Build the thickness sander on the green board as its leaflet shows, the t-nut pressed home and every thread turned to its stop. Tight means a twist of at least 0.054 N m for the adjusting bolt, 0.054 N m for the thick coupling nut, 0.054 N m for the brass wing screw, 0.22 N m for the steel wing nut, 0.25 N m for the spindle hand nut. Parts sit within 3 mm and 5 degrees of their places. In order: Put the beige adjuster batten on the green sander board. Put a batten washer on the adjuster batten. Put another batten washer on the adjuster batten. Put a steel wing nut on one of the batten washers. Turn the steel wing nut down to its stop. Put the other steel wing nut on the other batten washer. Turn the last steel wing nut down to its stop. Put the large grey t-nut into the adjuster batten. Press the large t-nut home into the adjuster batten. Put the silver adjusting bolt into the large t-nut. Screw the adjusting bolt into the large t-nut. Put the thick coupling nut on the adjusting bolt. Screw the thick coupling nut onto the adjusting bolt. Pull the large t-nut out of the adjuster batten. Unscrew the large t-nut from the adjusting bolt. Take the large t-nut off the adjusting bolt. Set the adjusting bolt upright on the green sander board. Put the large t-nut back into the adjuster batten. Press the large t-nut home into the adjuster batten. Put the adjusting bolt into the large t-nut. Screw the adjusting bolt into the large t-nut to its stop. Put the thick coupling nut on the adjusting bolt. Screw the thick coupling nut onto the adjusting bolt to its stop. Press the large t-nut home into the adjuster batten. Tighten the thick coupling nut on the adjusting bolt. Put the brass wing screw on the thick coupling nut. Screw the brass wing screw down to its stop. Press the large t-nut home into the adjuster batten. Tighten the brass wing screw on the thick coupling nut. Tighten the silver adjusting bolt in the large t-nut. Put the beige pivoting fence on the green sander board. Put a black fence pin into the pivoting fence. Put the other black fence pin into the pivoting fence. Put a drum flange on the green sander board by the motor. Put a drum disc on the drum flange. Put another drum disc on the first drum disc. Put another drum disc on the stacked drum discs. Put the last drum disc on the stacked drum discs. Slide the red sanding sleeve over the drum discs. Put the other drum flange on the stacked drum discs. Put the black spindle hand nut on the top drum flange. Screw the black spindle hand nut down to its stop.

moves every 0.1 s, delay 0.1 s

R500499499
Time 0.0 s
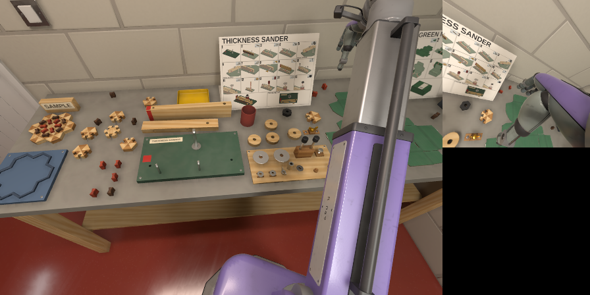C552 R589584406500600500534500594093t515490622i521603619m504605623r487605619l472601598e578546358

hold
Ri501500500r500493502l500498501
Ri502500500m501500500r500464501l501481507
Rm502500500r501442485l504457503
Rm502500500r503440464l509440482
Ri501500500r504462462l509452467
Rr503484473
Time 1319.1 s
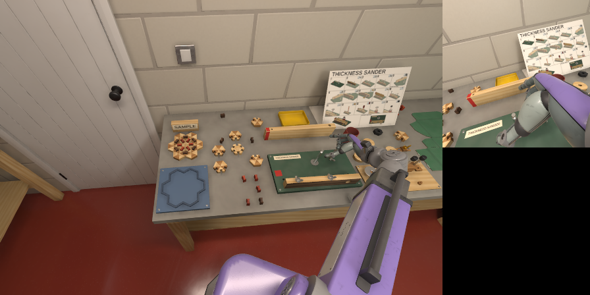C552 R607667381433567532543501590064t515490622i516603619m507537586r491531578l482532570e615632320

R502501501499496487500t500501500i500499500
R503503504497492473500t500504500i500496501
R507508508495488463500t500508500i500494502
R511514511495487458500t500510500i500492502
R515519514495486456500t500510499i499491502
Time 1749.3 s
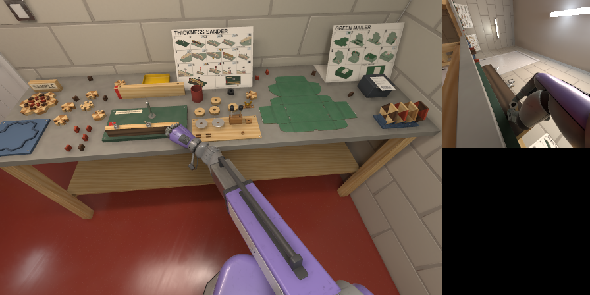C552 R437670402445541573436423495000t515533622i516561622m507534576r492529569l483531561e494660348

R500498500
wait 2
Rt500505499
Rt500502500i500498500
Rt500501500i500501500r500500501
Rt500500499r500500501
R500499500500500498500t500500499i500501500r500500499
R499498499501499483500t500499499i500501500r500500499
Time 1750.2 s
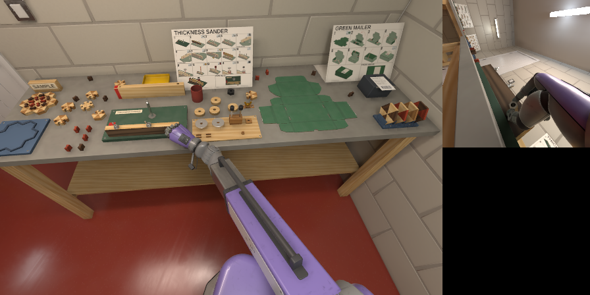C552 R437669402445541573436423495001t515531622i516562622m507534576r492529570l483531562e494660348

R497497498502499467500t500498500i499502500
R498495498504500460500t500494500i499506500m500500501r500500501l500500501
R499496499504501462500i499507501m500501506r500501503l499500502
R498497499503500464500m500502505r499502505l499501504
R498497500503500464500t500500501m500502505r499502505l499501504
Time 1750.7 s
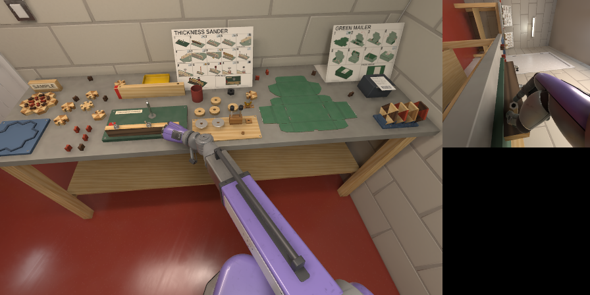C552 R436670401469559574408462492009t515526621i515567623m507534577r492529571l483531562e489642347

R497498499503500463500m500501503r499501504l500501506
R498499499503501462500m499501505r500501503
R497500499503501458500m499501505l500500502
R496501499504501452500l500500502
R496501499505501449500
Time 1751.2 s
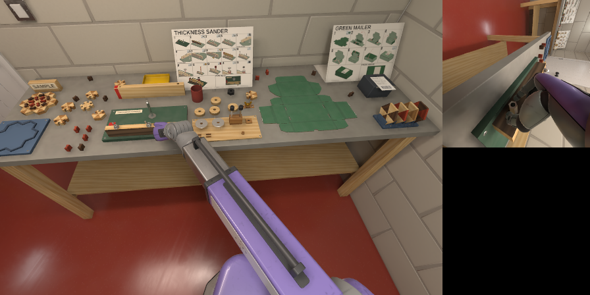C552 R436670402509563577404526491012t515526622i515570623m506536585r491531578l482532569e471626347

R496502499505501449500
R497502499504501453500
R498503499503501461500
R499502498502501476500
hold
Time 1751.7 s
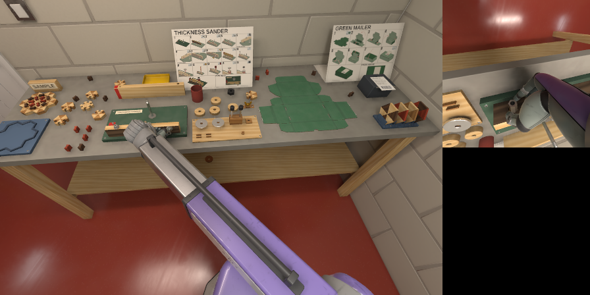C552 R435669402550531581451587496011t515526622i515569623m506536587r491532578l482532570e440626346

hold
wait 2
R501500500
Rt500503500i500498500
Rt500506499i501495499
Ri501495499
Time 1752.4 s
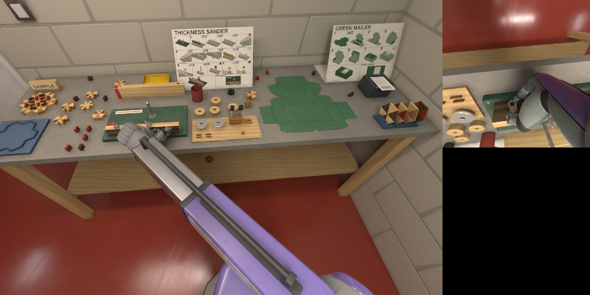C552 R435670402553526581459591497010t515527622i515567623m506536587r491532578l482532570e436628346

Rt499505500i500497500
Rt499501500i499504501
Rt500503499i500501500m500499498r500499498l501500500
R501499499499500503500t501507498i501496499m501498496r500499496l501499497
R502498500498500519500m501498496l501499496
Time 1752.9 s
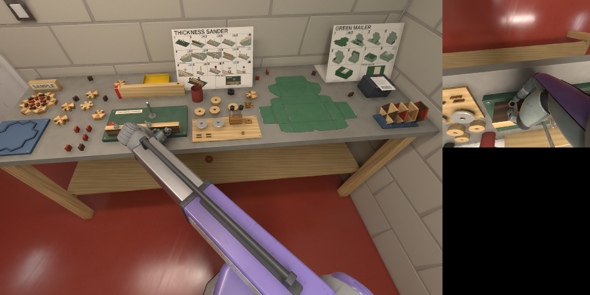C552 R435670402553526581459591497003t515533622i515566623m506536587r491532578l482532570e436628346

R504496500497500538500m501498496r500499496l501499496
R506495500496500549500i500498500m500498496r500499496l501500497
R507496500495499551500m500498496r500499496l501500497
R507497500496499551500m500499496r500499496l501500497
R507498501496499549500r500499496
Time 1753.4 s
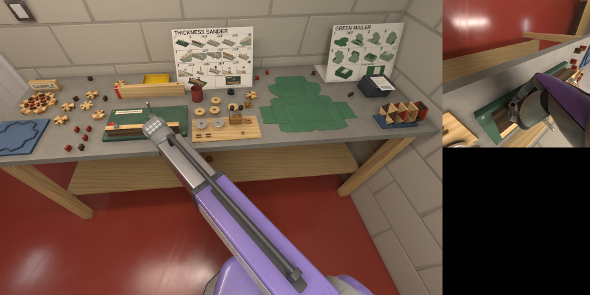C552 R436670401527556578415552493000t514533622i516562622m507533580r492530572l483531564e460623347

R506498501497500545500t503506498m500500497r500500496
R506499501497500540500
R505500501497500537500
R505501501497500536500r500500498
R504501500497500537500
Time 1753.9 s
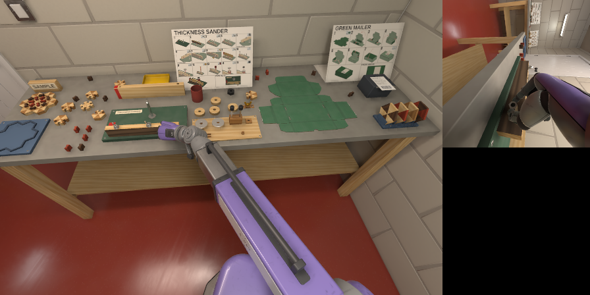C552 R436669401481564575402480492000t514533622i516562622m507533576r492530569l483531561e485636347

R504501500498500537500t503507498
R504502501498500537500
R503502501498500533500
R502501501499500520500t502507498
R501499500
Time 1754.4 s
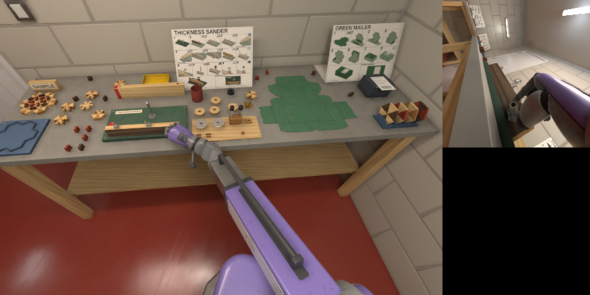C552 R437670402447545572431428494000t515533622i516562622m507533576r492529569l483531561e494657348

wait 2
R500499499t501505499
Rt500502499i500499500r500500499
Rt500499500i500501500r500500499l500500499
R500499499501500498500r499500500l499500500
R498498499502500483500i500501500r499500500l500500501
R497497498503500467500t500499500i500502500r500500501l501500501
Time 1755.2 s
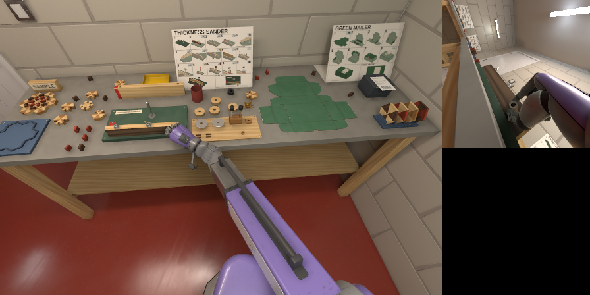C552 R437670402445542572435424494001t515532622i516563622m507533576r492529569l482531560e494659348

R497495499503500460500t500498500i499503500r501500500l501500500
R499495499503501463500t500495500i499505501m500500502r500500501l501500502
R498496499503501465500t500494500m500501503r500501503l500501504
R498497499503500464500i500503500m500501503r499502505l500501505
R498499499503500463500t500499500m500501503r499502504l500501505
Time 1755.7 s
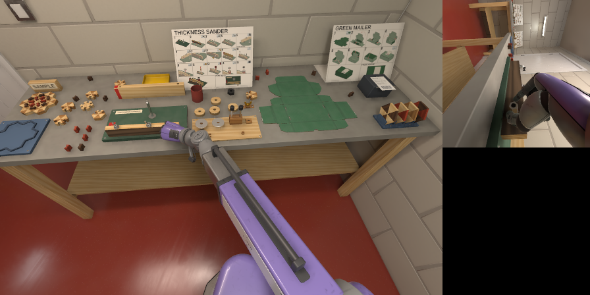C552 R436669402477562575404474492008t515527622i515568623m507533578r492530571l483531563e487638347

R498500500503500462500i500501500m500501503r499501503l499501504
R497500499504501457500m499503507r500500502l500501502
R496501499504501452500r500500502l500501502
R496501499504501449500l500501502
R496502499504501449500r500500501
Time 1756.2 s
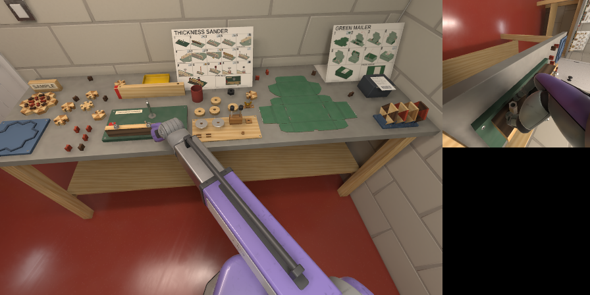C552 R436670402520558579410542492012t515526622i515569623m506536585r491531577l482532568e464624347

R497502499504501454500m500500501
R498502499504501462500
R500502499502501476500l501500501
hold
R501501498
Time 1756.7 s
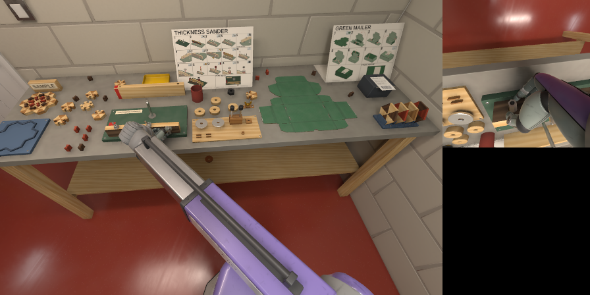C552 R435669402552527581457590497012t515526622i515569623m506536587r491531578l482533569e437627347

Rl500500501
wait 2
R501500500i500503500
R501501500
hold
Ri499504500
Ri499505500
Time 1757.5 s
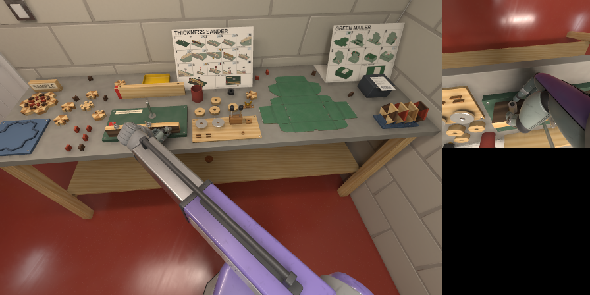C552 R435670402553527581459591497010t515526622i515566623m506536587r491531578l482532570e436628347

Ri499506500
hold
Rt500504500i500502500
Rt499505500i500497500
Rt500505500i501495500
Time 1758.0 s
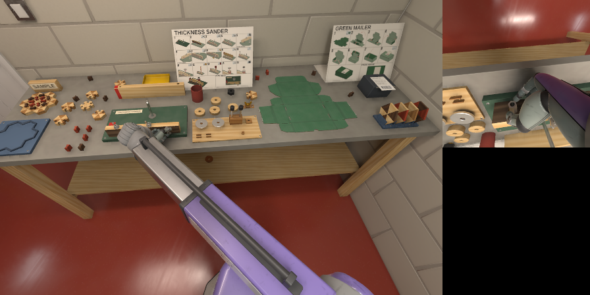C552 R435670402553527581459591497009t515528622i515566622m506537587r491531578l482532570e436628347

Rt500505500
Ri500499500
Rt500500499
R502498499499500510500t500504498i500496499m500499498r500499498l501500500
R503496499497500529500t501506498i501494499m500498496r500499496l501499497
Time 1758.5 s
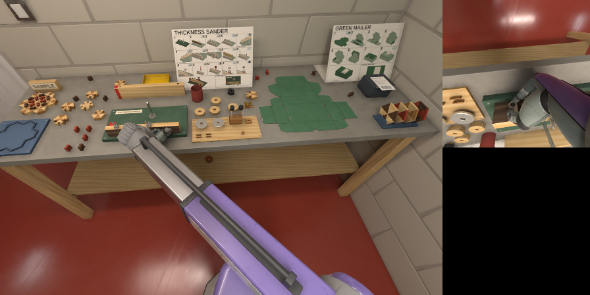C552 R435670402552527581458591497003t515531622i516563622m506536587r491531578l482532570e436628347

R505494500496500545500m501498496l501499496
R507495500496499551500m501498496r500499496l501499496
R507496500496499551500m500498496r500499496l501499496
R507497500496499549500t502506498m500498496r500499496l501500497
R507498501496500547500t502507498m500499496r500499496l501500497
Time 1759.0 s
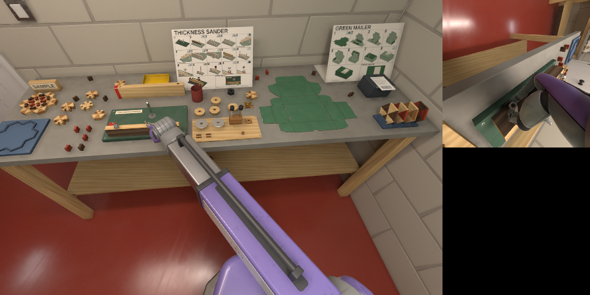C552 R436670401517560578407537492000t514532622i516560622m507533581r492530573l483531564e463624346

R507499501497500542500
R506499501497500538500t503506499m500500498r500500497
R505500500497500536500m500501498r500500497
R505501500498500536500i500497500
R505502500498500537500t503505499i500499500m500501500r500500499l500500502
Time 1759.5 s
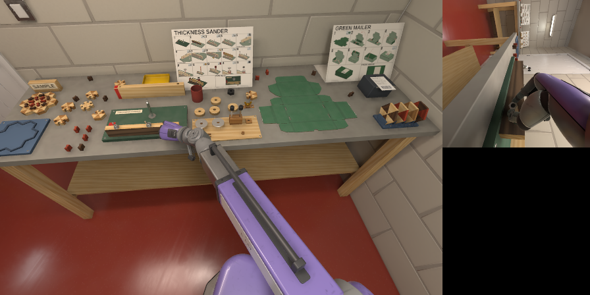C552 R436669401474562574405470492000t514532622i516560622m507533576r492529569l483531561e486637347

R504502501498500537500t503504499m500500502r500500501l500500503
R504502501498500536500t502503499i499500500m500500504r500501502l500501504
R504501501498500528500t501502499m500501504r500501502l500501504
R503500501499501515500t501503499i500499500m500501503r500501502
Rt501505499i500496499r499500500
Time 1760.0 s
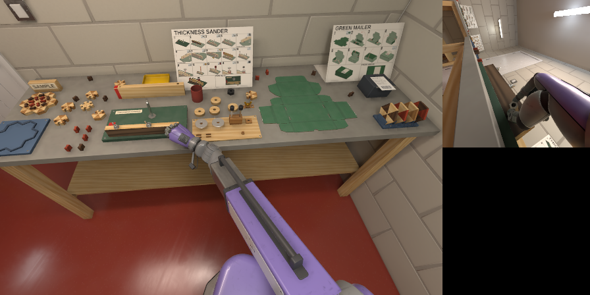C552 R437670402445542572435424495001t515532622i516562622m507534580r492530572l482531565e494658348

R500500500501500501500i501495499m500500498r500499497l501500499
Rt501506499i501494499m500499497r500499496l501500498
Rm500499496r500499496l501500498
Rt500504499i500496499m500499498r500500498
Rt500501500i500499500m500500501r500500501l500500501
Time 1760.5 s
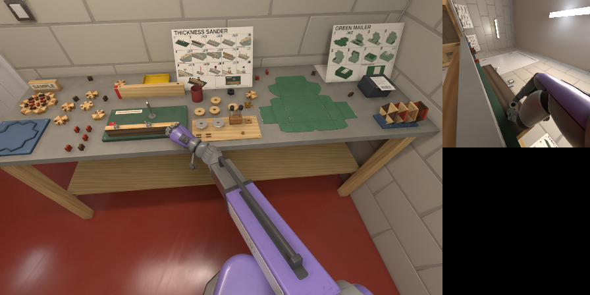C552 R437670402444541572436423494000t516533622i516561622m507533577r492530570l483531563e494660348

Rt500499500i500501500m500501503
Ri500501500m500501502
R500499499500500496500t500499499i500501500r500500501l500500501
R499498499501500481500t500499499i500501500
R497496498503500466500t500496500i500504500
R498495499504500460500t500494500i500506500m500501503r500501502l500501502
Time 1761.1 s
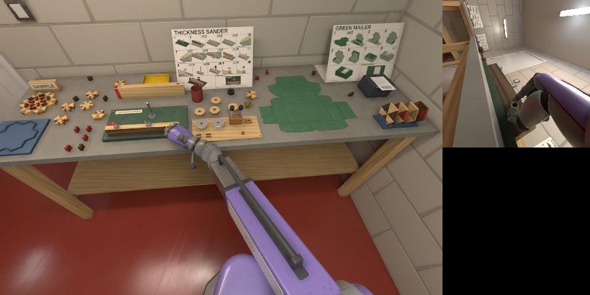C552 R436670402451549573425435493003t516531621i516563622m507534579r492530572l482531564e494657348

R499495499503500462500m500501505r500501503
R498497499503500465500i499504500m500501505l500501502
R498497499503500465500m500501503r499501503l500501505
R497498499503500464500m499501503r499501503
R498499499503501461500
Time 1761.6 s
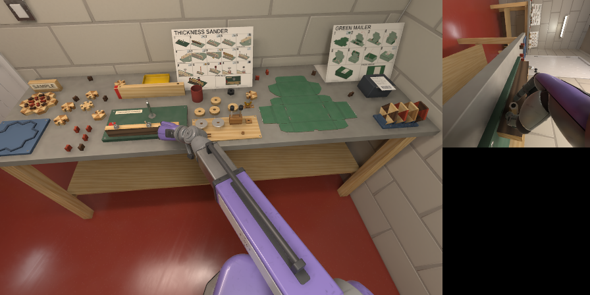C552 R436670402488564576401493491012t516525621i515570622m507536585r491531576l482532568e484635347

R497501499504501456500
R496501499504501452500
R496501500504501449500
R496502499504501449500
R497502499504501454500
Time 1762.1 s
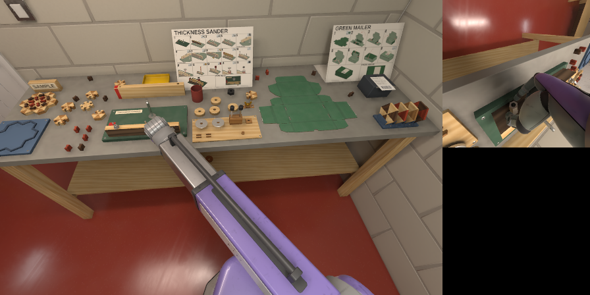C552 R436670402535549580425565493013t516525621i515570622m506536587r491532578l482532570e457623347

R498502498504501463500
R500502498502501478500i500501501
hold
Ri500502501
hold
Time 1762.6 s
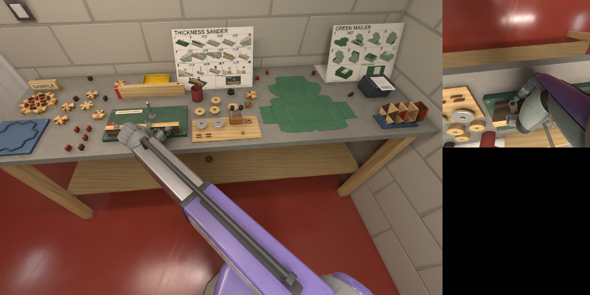C552 R436670402553526581459591497012t516525621i515568623m506536587r491532578l482532570e436628346

Rt500499500i500502500
Rt499503501i500497500
Rt499504501i500496500
R501500500i500497500
Rt500506500i500496500
Rt500503499i500498500
Rt501507498i501494499m501499497r500499497l501499499
